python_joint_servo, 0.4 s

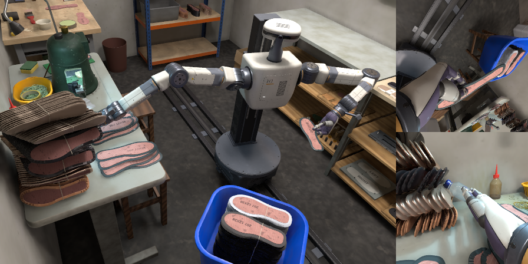R joints -29 111 -54 44 -43 -14 -99, 324 -1014 796, 68 -45 -58, -25 -89 39, 28, tips 56 104 74, 27 143 97, 5 151 104, -17 144 97, -40 122 85. L joints 84 76 -87 135 -71 40 -39, 410 102 763, 13 -99 -2, -15 -4 99, 0, tips 15 -37 124, 21 -52 126, 4 -50 125, -12 -48 122, -28 -49 109. Torso joints 385. Base. Camera 1361 -803 1706, -72 23 -65, 25 97 6
right.servo_j([-0.507, 1.942, -0.937, 0.762, -0.746, -0.251, -1.727])
right.gripper.move(0.028)
right.move_thumb(0.056, 0.104, 0.074)
right.move_index(0.027, 0.143, 0.097)
right.move_middle(0.005, 0.151, 0.104)
right.move_ring(-0.017, 0.144, 0.097)
right.move_little(-0.040, 0.122, 0.085)
left.servo_j([1.469, 1.331, -1.524, 2.349, -1.238, 0.698, -0.686])
left.gripper.move(0.000)
left.move_thumb(0.015, -0.037, 0.124)
left.move_index(0.021, -0.052, 0.126)
left.move_middle(0.004, -0.050, 0.125)
left.move_ring(-0.012, -0.048, 0.122)
left.move_little(-0.028, -0.049, 0.109)
torso.move(0.385)
base.move(0.000, 0.000, 0.000)

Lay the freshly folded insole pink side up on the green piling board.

right.servo_j([-0.522, 1.977, -0.973, 0.830, -0.671, -0.295, -1.749])
right.gripper.move(0.029)
right.move_index(0.027, 0.144, 0.096)
right.move_middle(0.004, 0.152, 0.104)
right.move_little(-0.039, 0.122, 0.085)
left.move_thumb(0.016, -0.049, 0.120)
left.move_index(0.020, -0.044, 0.123)
left.move_middle(0.005, -0.047, 0.124)
left.move_ring(-0.012, -0.047, 0.121)
